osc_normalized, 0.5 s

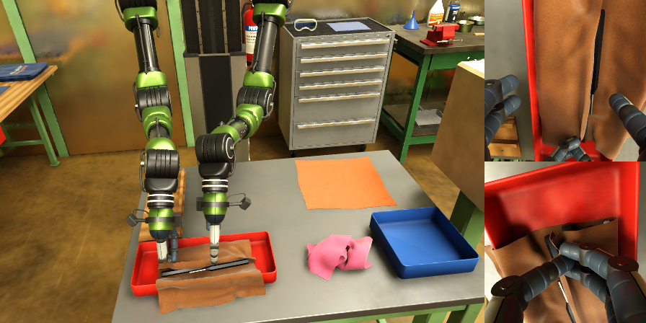R 750 -60 893, 9 0 -100, -100 -1 -9, 0, tips 0 0 141, 12 3 144, -12 3 144. L 712 50 914, 1 -10 -99, 99 10 0, 94, tips 0 56 146, 12 -56 147, -12 -55 147. Base. Camera 1353 162 1560, -84 -4 -54, -3 100 -4

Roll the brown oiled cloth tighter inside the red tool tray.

[0.000, 0.000, 0.000, 0.000, 0.000, 0.000, 1.00, 0.000, 0.000, 0.000, 0.000, 0.000, 0.000, 0.000, 0.000, 0.000, 0.016, 0.080, -0.001, 0.035, 0.000, -0.001, -0.17, 0.000, -0.055, -0.001, 0.000, 0.056, -0.001, 0.000, 0.055, -0.001, 0.000, 0.000, 0.000]
